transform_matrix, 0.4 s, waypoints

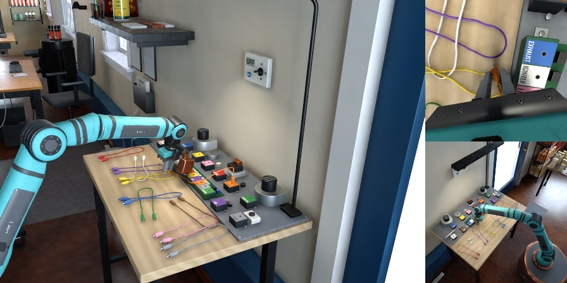R 921 -18 20, 1 26 -97, 100 -2 1, 21. Camera -128 -1201 802, 70 61 -38, 66 -75 2
matrix: 0.015 1.000 0.010 0.921 0.967 -0.017 0.255 -0.018 0.255 0.006 -0.967 0.020; gripper: 0.021

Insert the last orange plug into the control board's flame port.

matrix: 0.018 1.000 0.007 0.921 0.966 -0.019 0.259 -0.018 0.259 0.002 -0.966 0.016; gripper: 0.000
